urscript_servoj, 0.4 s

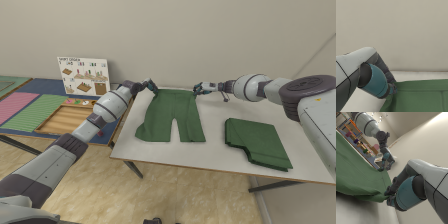R joints 105 26 -131 43 -150 -63 -137, 910 -137 83, 30 57 -76, -5 81 59, 0, tips 20 46 154, 35 61 154, 5 61 153. L joints 60 33 -36 80 47 -38 44, 917 182 82, 25 -59 -77, -97 -19 -16, 0, tips 20 -46 154, 26 -65 155, 7 -60 155. Torso joints 482. Base. Camera 192 8 662, 65 7 -76, 11 -99 0
servoj([1.8301, 0.4521, -2.2819, 0.7510, -2.6096, -1.1002, -2.3976]) # right
rq_move(255) # right
set_thumb([0.020, 0.046, 0.154]) # right
set_index([0.035, 0.061, 0.154]) # right
set_middle([0.005, 0.061, 0.153]) # right
servoj([1.0430, 0.5737, -0.6205, 1.3920, 0.8238, -0.6576, 0.7601]) # left
rq_move(255) # left
set_thumb([0.020, -0.046, 0.154]) # left
set_index([0.026, -0.065, 0.155]) # left
set_middle([0.007, -0.060, 0.155]) # left
set_torso([0.482])
set_base([0.000, 0.000, 0.0000])

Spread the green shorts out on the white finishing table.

servoj([1.7903, 0.4210, -2.2774, 0.6676, -2.6090, -1.1351, -2.3884]) # right
rq_move(254) # right
set_thumb([0.025, 0.075, 0.142]) # right
set_index([0.028, 0.043, 0.147]) # right
set_middle([0.006, 0.055, 0.150]) # right
servoj([1.0433, 0.5601, -0.6292, 1.3387, 0.8490, -0.6185, 0.7167]) # left
set_thumb([0.024, -0.077, 0.142]) # left
set_index([0.029, -0.045, 0.147]) # left
set_middle([0.007, -0.052, 0.150]) # left
